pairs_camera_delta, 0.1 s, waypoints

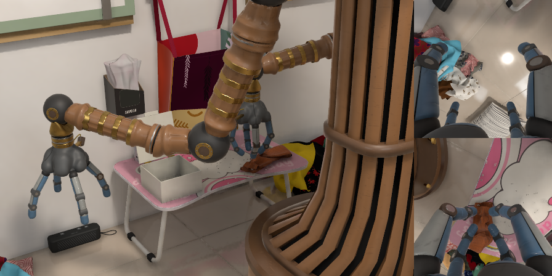R 149 40 2094, 3 92 39, -18 -38 91, 44, tips 0 -32 179, 31 0 179, 0 31 179, -32 0 179. L -389 183 1759, 2 92 39, 85 -22 47, 195, tips 0 110 179, 110 0 179, 0 -110 179, -110 0 179. Base. Camera 1197, -2 -92 -39

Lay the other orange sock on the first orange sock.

R: position x=+2 y=+42 z=+19 rotation rx=+0.1 ry=+0.0 rz=+0.2 grip=+1 thumb thumb_x=+0 thumb_y=+0 thumb_z=+0 index index_x=+0 index_y=+0 index_z=+0 middle middle_x=+0 middle_y=+1 middle_z=+0 ring ring_x=+0 ring_y=+0 ring_z=+0 | L: rotation rx=+0.0 ry=+0.0 rz=+0.1 | base forward=+0 left=+0 turn_left=+0.0
